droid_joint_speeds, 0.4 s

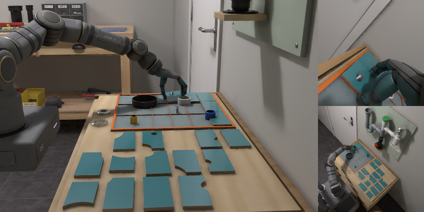R joints -75 70 -56 67 26 29 41, 555 377 35, 15 0 -99, 99 0 15, 52, tips 13 8 104, 18 73 105, 3 73 106. Torso joints 483. Base. Camera 432 -878 406, 5 95 -31, 100 -6 0

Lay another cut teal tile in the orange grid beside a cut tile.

[0.00, 0.00, 0.00, 0.00, 0.00, 0.00, 0.00, 0.26, -0.001, -0.017, 0.000, 0.000, 0.014, 0.000, 0.000, 0.013, 0.000, 0.000, 0.000, 0.000, 0.000]
